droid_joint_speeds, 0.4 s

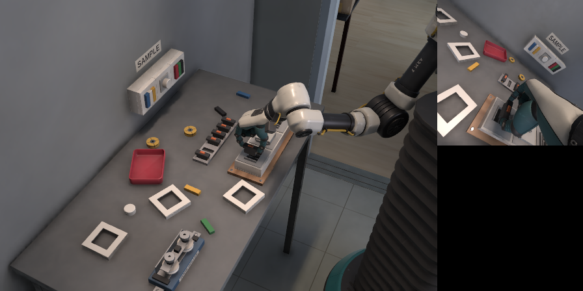R joints 19 4 94 -25 -88 48, 501 -334 98, 0 0 -100, 60 -80 0, 26, tips 15 18 124, 15 73 125, 7 45 62, -10 43 56, -22 41 51. Torso joints 440. Base. Camera 1017 541 1042, -31 -66 -68, -90 43 0

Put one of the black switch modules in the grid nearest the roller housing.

[-0.02, -0.03, 0.00, -0.03, 0.02, 0.01, 0.88, 0.000, 0.000, 0.000, 0.000, 0.000, 0.000, 0.000, 0.000, 0.000, 0.000, 0.000, 0.000, 0.000, 0.000, 0.000, 0.000, 0.000, 0.000, 0.000]
